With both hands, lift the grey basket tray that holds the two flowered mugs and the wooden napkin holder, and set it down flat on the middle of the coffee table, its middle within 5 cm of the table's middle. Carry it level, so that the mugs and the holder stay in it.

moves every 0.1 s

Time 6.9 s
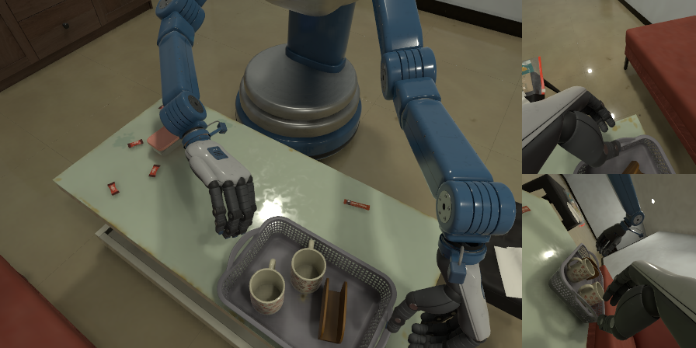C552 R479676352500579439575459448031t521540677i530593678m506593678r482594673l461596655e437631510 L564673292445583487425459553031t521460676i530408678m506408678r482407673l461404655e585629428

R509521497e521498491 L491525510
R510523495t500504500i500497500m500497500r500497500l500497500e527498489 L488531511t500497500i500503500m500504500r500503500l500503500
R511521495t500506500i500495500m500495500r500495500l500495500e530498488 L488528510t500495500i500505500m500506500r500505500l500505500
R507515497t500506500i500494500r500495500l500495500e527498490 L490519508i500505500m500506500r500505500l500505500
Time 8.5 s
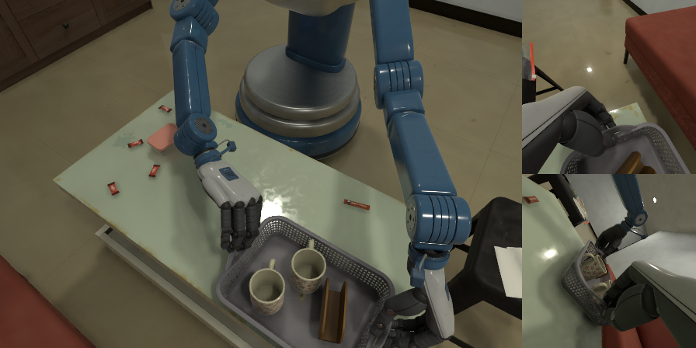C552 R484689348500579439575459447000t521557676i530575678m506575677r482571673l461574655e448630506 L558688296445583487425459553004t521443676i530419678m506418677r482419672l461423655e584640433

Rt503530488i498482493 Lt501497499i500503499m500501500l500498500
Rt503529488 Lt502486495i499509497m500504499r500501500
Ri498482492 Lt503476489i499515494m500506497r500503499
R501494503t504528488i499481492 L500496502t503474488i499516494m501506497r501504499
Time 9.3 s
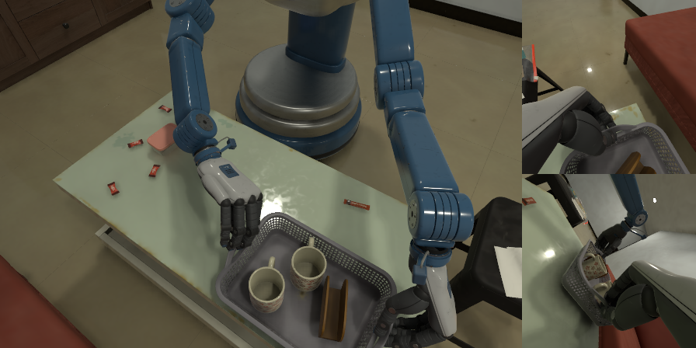C552 R484685348500579439575459447000t522559676i529574678m505576677r482571673l461574655e445627506 L558685296445583487425459553000t522438674i529419678m506421677r483420672l462422654e584640433

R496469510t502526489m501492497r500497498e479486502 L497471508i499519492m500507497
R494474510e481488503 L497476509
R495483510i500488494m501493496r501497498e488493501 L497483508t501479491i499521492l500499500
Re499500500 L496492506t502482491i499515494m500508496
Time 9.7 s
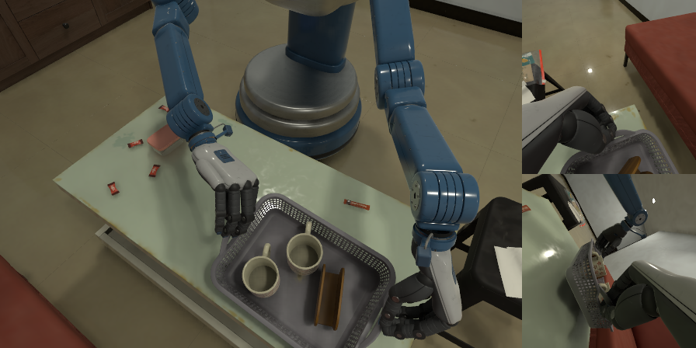C552 R482676351499579439575460447000t524560675i529570677m506574676r483568671l461574655e434621508 L557676299446583486425460552000t522432673i529421677m506419678r483422671l462422654e584641433

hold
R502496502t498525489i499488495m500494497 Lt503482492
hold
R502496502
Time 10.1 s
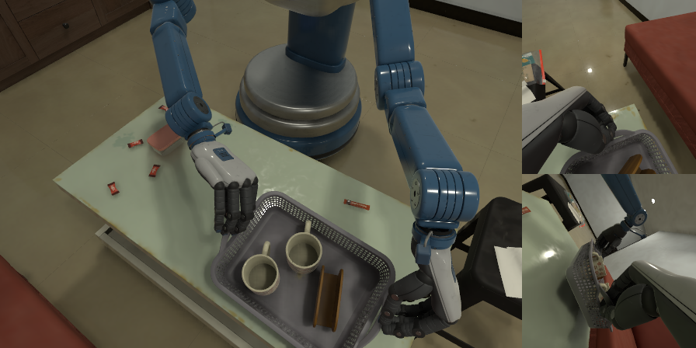C552 R481676352500579439575459447000t524560675i530571677m506574676r483568671l461574655e433620509 L557676299446583486425460553000t521431672i529419678m505419678r483422671l462421654e585641433

R503498502 L499499502
R503502502 L499501502
R503507502 L499505503
R503512503t497525490 L499509504
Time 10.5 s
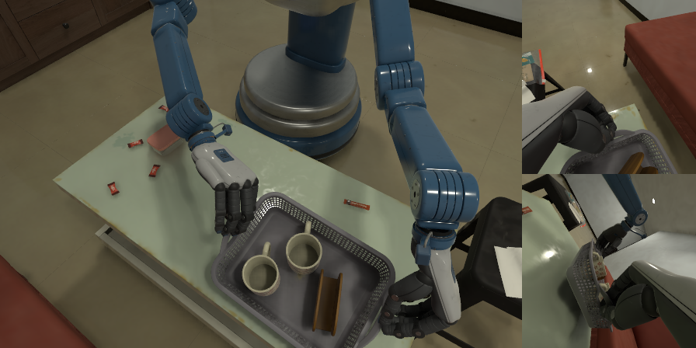C552 R482678352500579439575459447000t524560675i530571677m506574676r483568671l461574655e434622509 L557677299445583486425460553000t521431672i529419678m505419678r483422671l462421654e585641434

R504516505 L500513505
R505517506 L502513507
R506516507 L502512508
R506513507t498526488 L502510507
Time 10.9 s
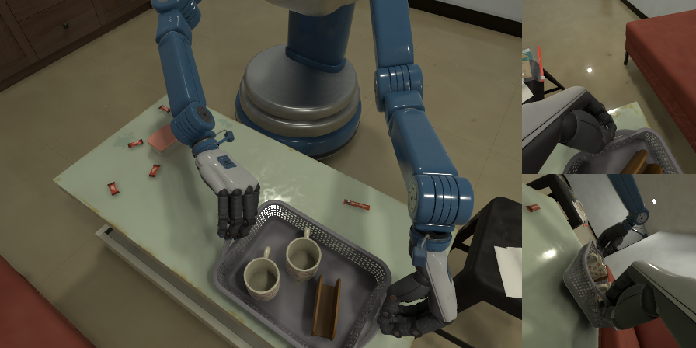C552 R483685353500579439575459448000t523558676i530571677m506574676r483568671l461574655e435627510 L558682301445583486425460553000t521431672i529419678m505419678r483421672l462421654e586645436

R506509507 L501509506t503486493i500515494m501507496l499498501
R504505504t498527488r500501501 L500507505t502501499i500505497m501500498r499496500l499493501
R503502503i498488495 Lt500520504i500493500m501492500r499491500l500490501
Rm501495498 L499503502t500524504i500489500m500492500r500493500l501490500
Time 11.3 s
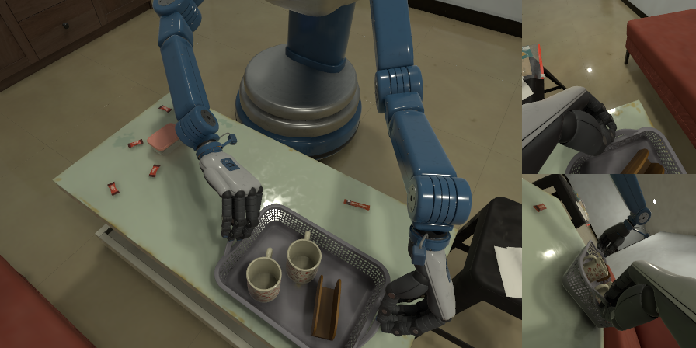C552 R484689355499578438575459448000t523558676i530570676m506574675r483569671l461574655e435630511 L559684302445583486425459553000t522436673i530419677m506416677r482416672l461414655e587647437

Rr500498499 L499501502t500525504i500488501m500490501r500490501l500490500
Rt498527489 Lt500513501m500495500l499493500
Rm500495498 Li500498500
R500497502501500499500 Lt500501500
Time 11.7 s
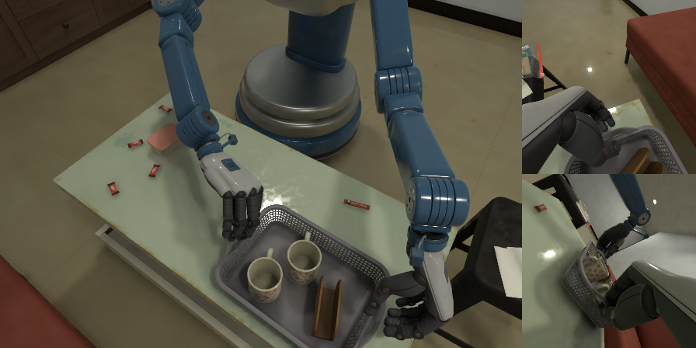C552 R484689355500579438575459448000t522558676i529569677m506574676r483569671l461574655e435630511 L559685303445583486425459553032t522460676i530407678m506407678r482407673l461404655e587648437

Rt498527489r501497499
hold
L500498501
R500497502500500500500 L499500500
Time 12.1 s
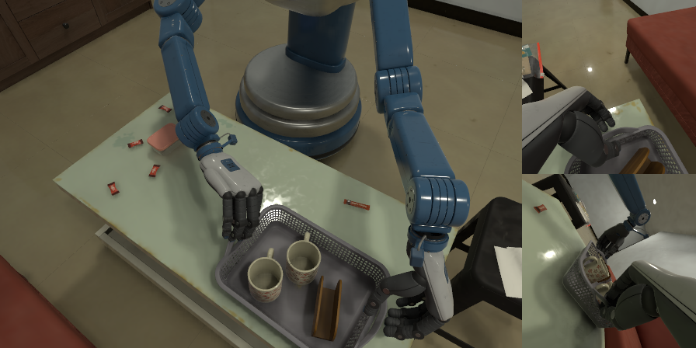C552 R484689355500579438575459448000t522558676i529570677m506574676r483569672l461574655e436630511 L559685302445583487425459553032t522460676i530407678m506407677r482406673l461404655e587648437

R501498503499500501500e504501499 L498502499t500499500r500502500l500502500
R501498503497500502500e502502500 L496504497500501500500t500495500i500504500m500504500r500506500l500506500
R501498503495500503500t497526489r500496498e501505502 L495505496
R500499503495500504500 L495504497t500496500i500504500m500504500r500506500l500506500
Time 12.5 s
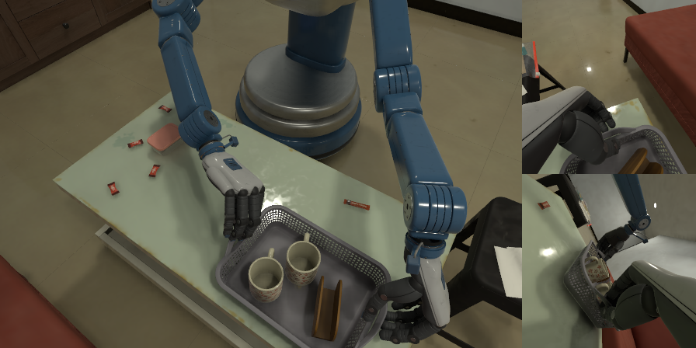C552 R484689355497575434577459450000t522558676i529570677m506574676r483569671l461574655e434630512 L557688301445583488426459553024t522456676i530411678m506411677r482412673l461410655e585646436

R500500503495500504500 L496503498t500496500i500504500m500504500r500506500l500506500
R501498503495500504500 L497502499i500504500m500504500r500506500l500506500
R501498503495500503500 L498500500500501500500t499496500i500504500m500504500r500506499l500506500
R501497502496500503500t498527488i499487494m501494497l500499500 Lt499496500i500504500m500504500r500506499l500506500
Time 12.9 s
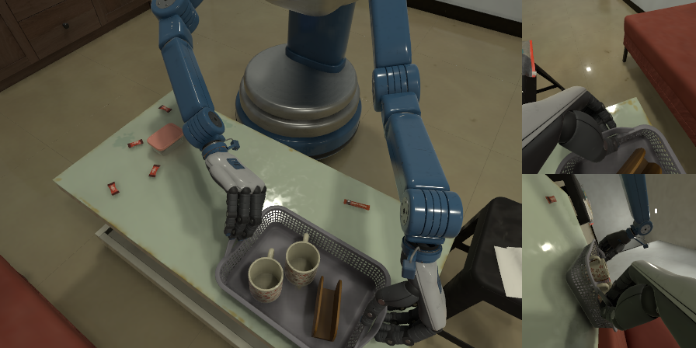C552 R484690355494571429579460453000t521558676i529570677m506574676r483567670l461574655e433632513 L556689300445583488426459554015t521451677i530416678m506416678r482420673l460418655e584645435

Rt498527489 L500498501t500496500i500504500m500504500r500506500l500506500
Lt500496500i500504500m500504500
Lt500496500i500505500m500504500r500499500
Rt499527489 Lt500496500i500505500m500504500r500499500
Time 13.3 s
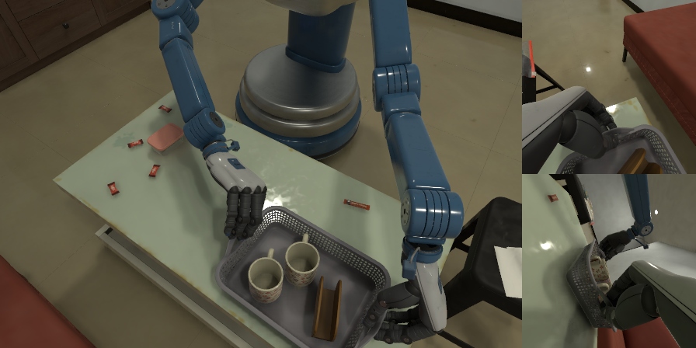C552 R484690355493570429579460453000t521558676i528570677m506574676r483566670l461573655e433632513 L556689300445583488427459554005t521447677i530421678m506421678r482422673l461423655e584644435

R500497503499500501500 Lt499500500i500505500m500504500
Lt500501500i500505500m500504500
R500497502 Lt500495499i500502499m499500500r500501499l500502500
Lt502482495i499507497m500502499r500503499
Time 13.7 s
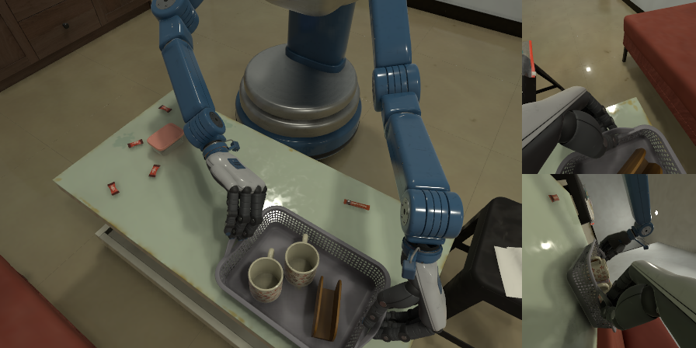C552 R484690355493569428579460454000t521558676i528570677m506574676r483566670l461573655e433633513 L556689300445583488426459554001t521446677i530424678m505424678r482422673l460424655e584644435

Lt503472489i499512494m500504497r501504499
Lt504469487i498516493m501506496r501504498
Li498517493m501506497r501505498l500501500
hold
L501496501
R500495502 L501494501
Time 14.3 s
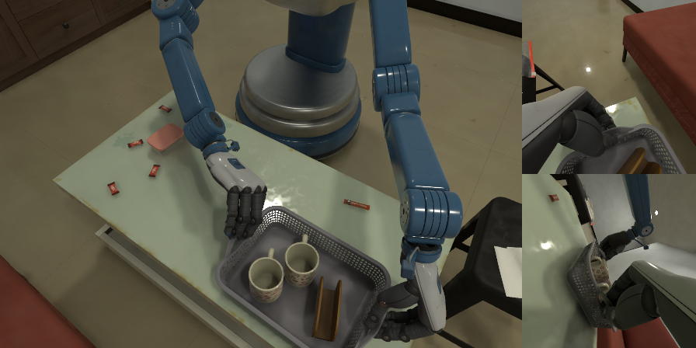C552 R484690355493569428579460454000t521558676i528570677m506574676r483566670l461573655e433633513 L556689300445583488427459554000t521443676i529424678m506425677r482423673l460425655e584645435

R500493503 L501491501
R500489503 L500486501
R499486503t500527489 L500483502
R498483504 L500481503
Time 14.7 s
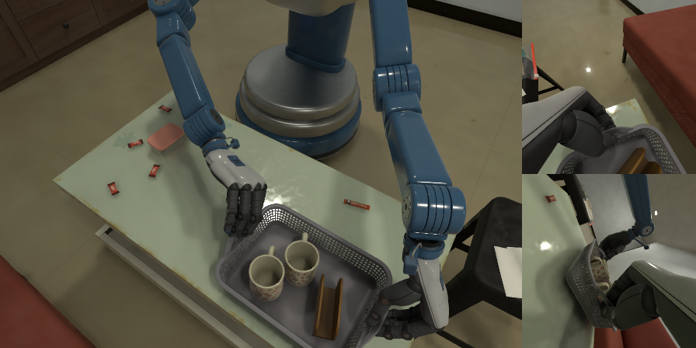C552 R484687355493569428579460454000t521558676i528570677m506574676r483566670l461573655e431630513 L556685300445583488426459554000t521443676i529424678m506425677r482422673l460425656e584644435

R498483506 L499482504
R497483507 L498481505
R497486508 L498483506
R497489508 L498488506
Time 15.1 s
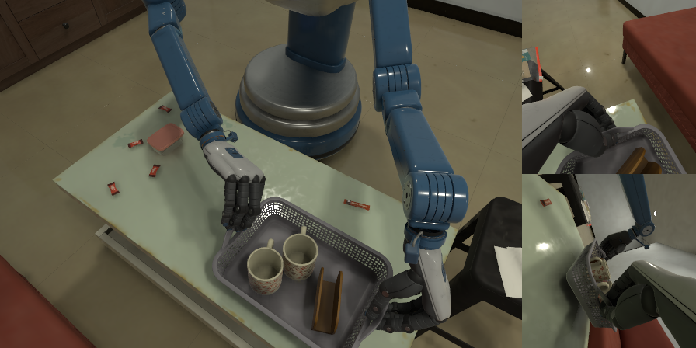C552 R483682357493569428579460454000t521558676i528571677m506574676r483566670l461573655e426622513 L555680302445583488426459554000t521443676i529424678m506425677r482422673l460425656e584644435

R498493506 L499493504
R499496504
L501496501
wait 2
R498495506 L499495504
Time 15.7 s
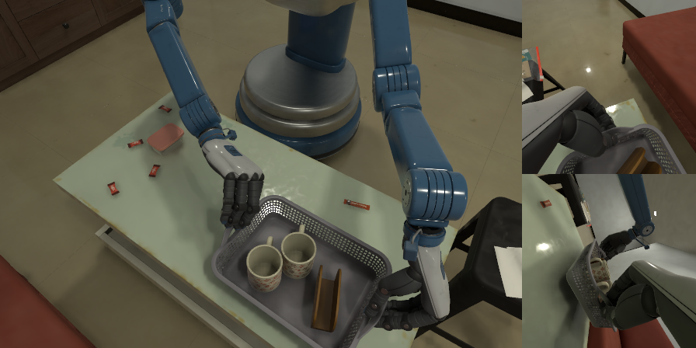C552 R483681357493569428579460454000t521558676i528571677m506574676r483566670l461573655e424620513 L555679302445583488427459554000t521443676i529424678m506425677r482423673l460425656e584645436

R496493510 L496493509
R491490517 L492491516
R487489525 L488489523
R481488534e476444506 L482488532
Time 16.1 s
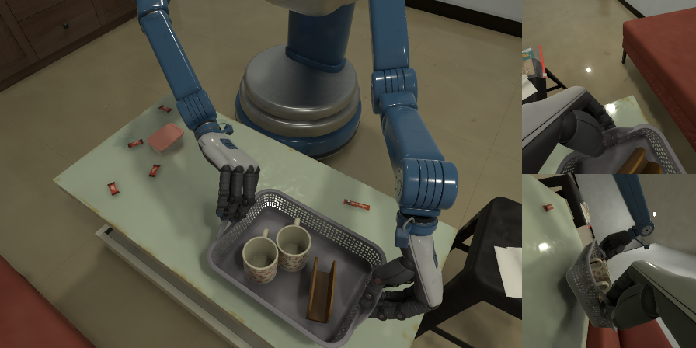C552 R480679362493569428579460454000t521558676i528571677m506574676r483566670l461573655e418606513 L551677308445583488426460554000t521443676i529424678m506425677r482423673l460425656e585650439

R476488542e471452514 L478487539
R473490546t501526489e469462519 L475488543
R472492546m500493497e468473523 L475490544e495515508
R473495546e466488529 L476493543e495521517
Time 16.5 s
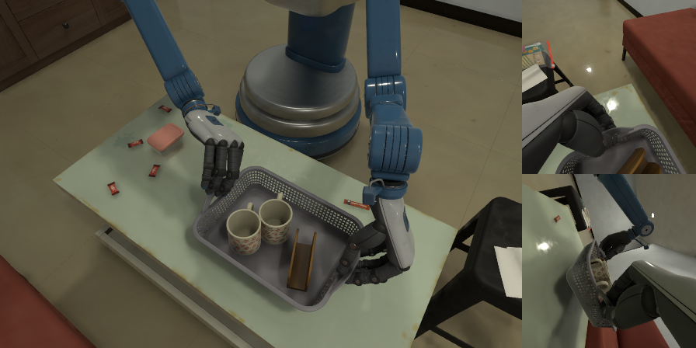C552 R470675379493568427579459454000t521559676i528571677m506574676r483566670l461573655e406587520 L541674324446583487426460554000t521444676i529425678m506425677r482423673l460425656e584661446

R473496545e465494531 L476494544e493521518
R473499545e467497532 L476498544e491523519
R473500545e470497532 L476499543e492519518
R473504545e471500533 L476503543e491519519
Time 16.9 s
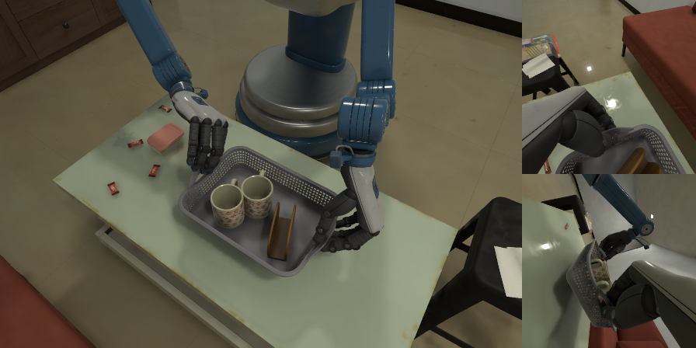C552 R459675397493568427579460454000t521559676i528571677m506575677r483566670l461573655e392583533 L531673342445583487426460554000t521444676i529425678m506425677r482423673l460425655e581671455

R474508544e473505533 L476507542e491519521
R477513539e477511530 L479511537e493518520
R480517533m500492496e482516524 L483515531
R486521524e487521517 L489519522t506471488i500516494r501505498
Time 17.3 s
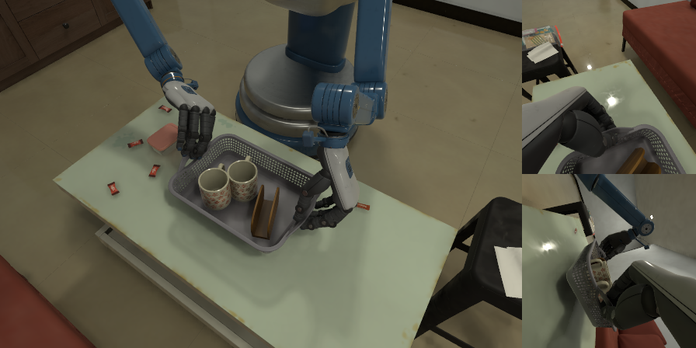C552 R450680412493569428579460454000t521559676i528571677m506574676r483566670l461573655e382585546 L522678357445583487426460554000t521444676i529425678m506425677r482423673l460425655e579679464

R490521516e493522511 L493521515
R495520510e497522505 L497519508
R497517505 L500515504
R499512502 L501510501
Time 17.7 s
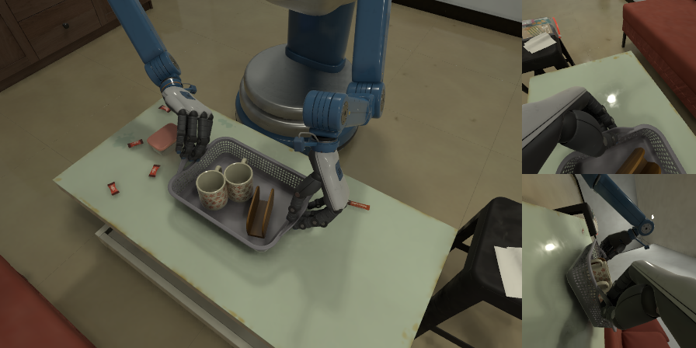C552 R448689416493569428579460454000t521559676i528571677m505574676r483566670l461573655e380592549 L519687362445583488427459554000t522444676i531425678m507425677r483423673l461425655e580683469

R499506501 L501505500
L501500500500499500500
L501498500
hold
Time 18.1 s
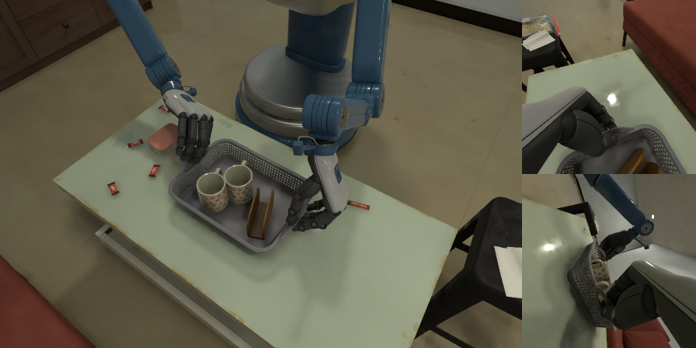C552 R448690416493569428579460454000t521559676i528571677m505574676r483566670l461573655e380594549 L519689362445583488426459554000t522444676i531425678m507425677r483423673l461425655e580683470

Li498515493m499505498
hold
R499501501t500513495i500492497m501496498 L501499500t502485495i499508497m500502499r500503499
R499500501t501500500i500499500m500499500 L502500500t501500500i501500500m501500500r500500501
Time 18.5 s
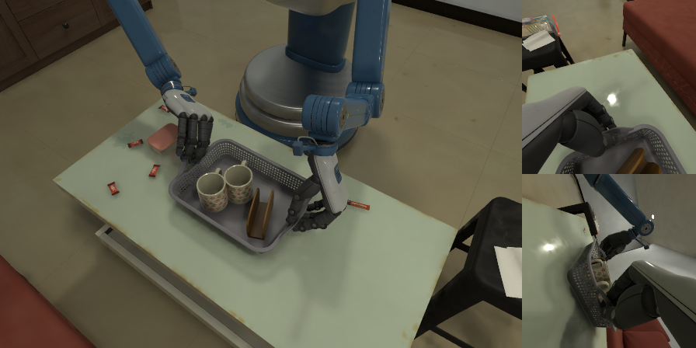C552 R448690416493569428579460454000t521558676i529571677m506575677r483566670l461573655e380594549 L519689362445583488426459554000t522444676i530424678m506425677r483423673l461425655e580683470

R499500502t500499500i500501500m500501500r500501500l500501500 Lr500499500l500499500
R499500502 Lt500500499i500499500m501498500
R499499501t500500499i500500499m500500499r500502500l500502500 L501499499t500499499r500498499l500498500
R499499501i500500499m500500499r500502500l500502500 L501498499t500499499i500498500m500498500r500498500l500498500
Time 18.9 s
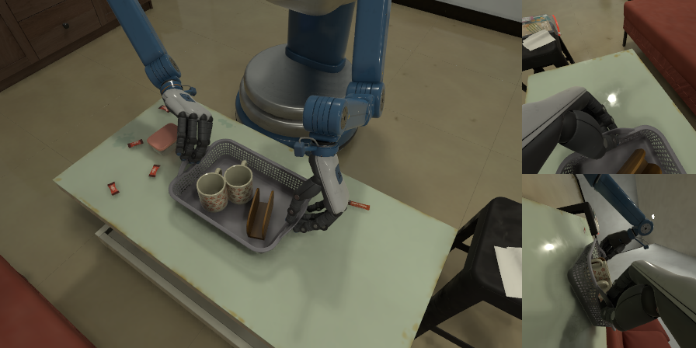C552 R447690417493569428579460454000t520556676i529574677m505577677r483568670l461574655e380594549 L520689361445583488426459554004t521448677i530423678m507424677r483421672l461424655e580684470

R499498501t501496500i500505499m500504499r500506500l500506500 L501497500t500502499i500495500m500495500r500495500l500495500
R499498502t501492501i500513501m500510500r499514502l498511500 L501497500t500506499i500490500m499491500r500492500l501492500
R499495502t501489501i501515500m500512500r500513501l500510500 L501495500t500510499i500489500m499488501r500490500l500485500
R498493503t501488500i501514501m500512501r500516502l500513500 L502491499t500511500i500489500m499488501r500490500l501489500
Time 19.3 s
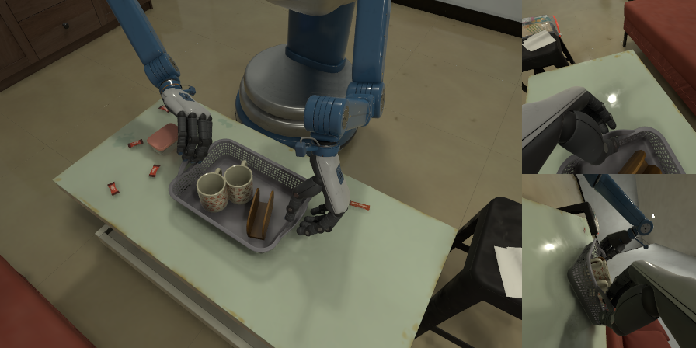C552 R447690417493569428579460454020t521547677i529588677m505589677r483582671l460586655e380593550 L520688361445583488426459554023t521456676i530412678m506412677r483412673l461411655e580683470

R496486504i501507500m500507501r500513501l500510500 L504484498t500506501m500493501l500491500
R493479506i500503501m500502501l500509500 L507478496i499497500l500494500
R491468508 L510471495499500500500
R489460511 L512463494498500501500t500499500
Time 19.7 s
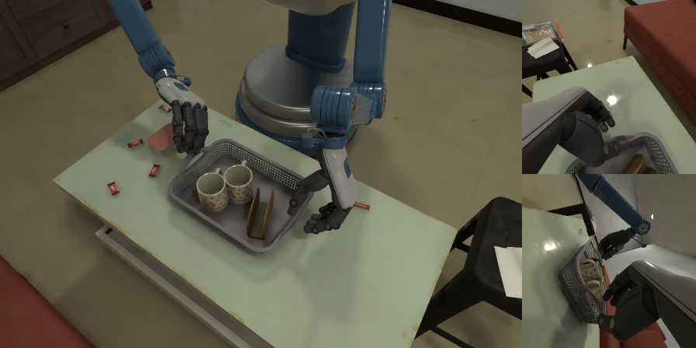C552 R443680419493569428579460454031t522541676i529593678m505593678r482593672l461596655e377588553 L523679359445582487426459554032t521461677i530408678m506408678r483407672l461403655e580681466

R488455513t500496500i500503500m500503500r500504501l500504500 L513457495495500502500t500502500i500497500m500497500r500497500l500497500
R489454515t500493500i500506500m500507500r500507501l500507500 L513456498492500503500t500506500i500493500m500493500r500493500l500494500e509494491
R490457519t500490500i500509500m500510500r500510500l500509500 L515459502491500503500t500509500i500491500m500491500r500491500l500491500
R490460526t500489500i500510500m500511500r500511500l500510500 L519460505490500503500t500510500i500490500m500490500r500490500l500490500
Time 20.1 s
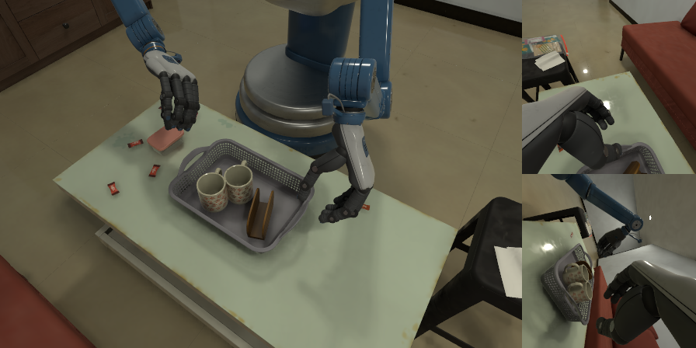C552 R439663426493569428579460454048t522532676i529601678m505601678r482602673l461605655e373575563 L529662358442579478427463558047t521468677i530399678m506399678r483399673l461395656e583678463

R490467531t500489500i500511500m500511500r500511500l500510500 L522464509491500503500t500511500i500490500m500490500r500489500l500490499
R491474532t500489500i500511500m500510500r500510500l501510500 L522471513493501503500t500511500i500489500m500489500r500489500l500490499
R493482527t500489500i500511500m501510500r500510500l501508500 L519480513495500502500t500511500i500489500m500489500r500489500l500489500
R495489519t500489500i500510500m501510500r500511500l501507500 L513488510497500501500t500511500i500489500m500489500r500490500l500489500
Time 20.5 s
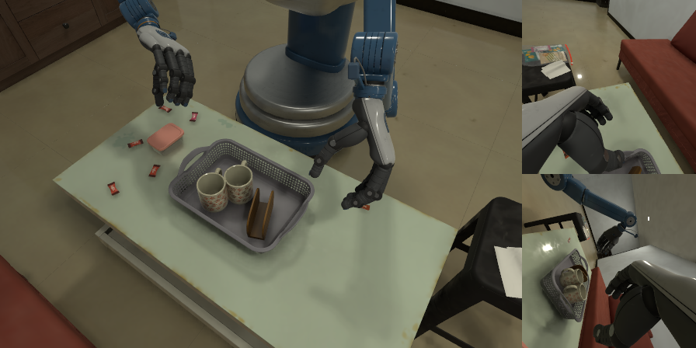C552 R435653438493569428579460454076t521518676i529615678m506615678r482616673l461617655e369566576 L537651362440574471429466561075t521481677i530385678m506385678r483384673l461381655e589680465

R497495511i500507500m500508500l500508500 L507494506t500508500i500492500m500492500r500492500l500496500
R499498505 Ll500497500
L501498501
R501499501
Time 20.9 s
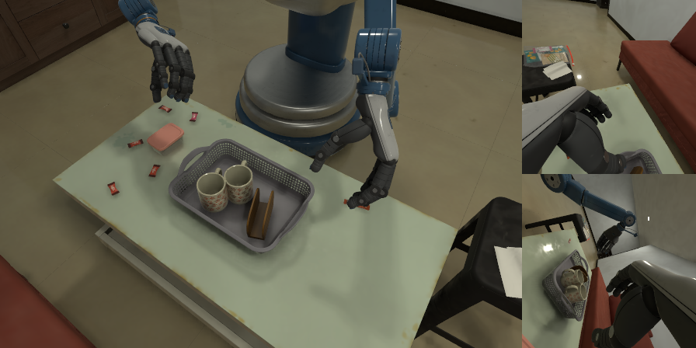C552 R435653439493569428579460454087t521513676i529620678m505621678r482621673l461624655e369565579 L538651363440574471429466562087t521487677i530379678m506379678r483378673l461376655e590680465

hold
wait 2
L500499500
R500500500
L499499500
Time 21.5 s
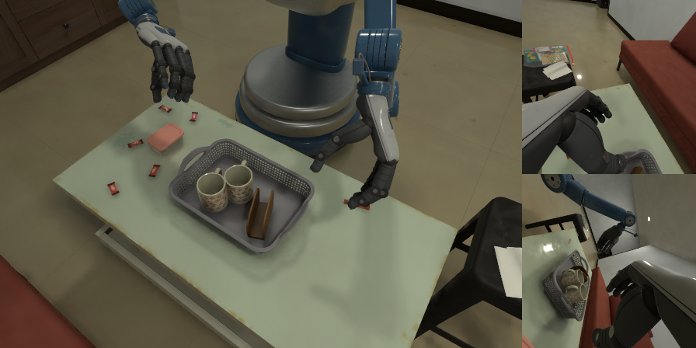C552 R435653439493569428579460454087t521513676i529620678m505621678r482621673l461624655e369565579 L539651362440574471429466562087t521487677i530379678m506379678r483378673l461376655e590680465

hold
L500499501
R501499501
hold
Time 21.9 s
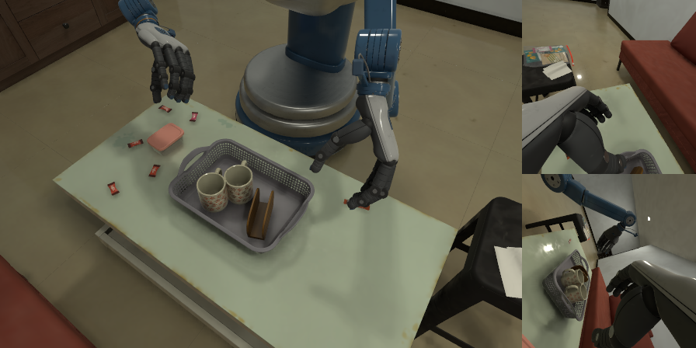C552 R435653439493569428579460454087t521513676i529620678m505621678r482621673l461624655e369565579 L538651362440574471429466562087t521487677i530379678m506379678r483378673l461376655e590680465

hold
hold
hold
hold
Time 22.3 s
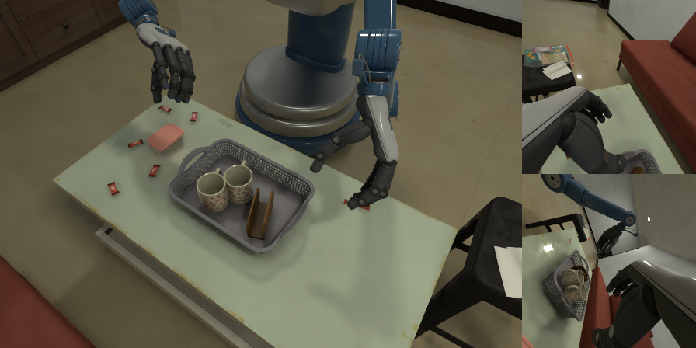C552 R435653439493569428579460454087t521513676i529620678m505621678r482621673l461624655e369565579 L538651362440574471429466562087t521487677i530379678m506379678r483378673l461376655e590680465

hold
hold
hold
hold
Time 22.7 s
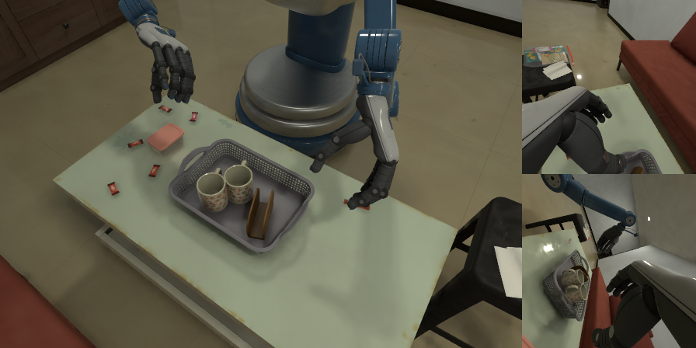C552 R435653439493569428579460454087t521513676i529620678m505621678r482621673l461624655e369565579 L538651362440574471429466562087t521487677i530379678m506379678r483378673l461376655e590680465

done
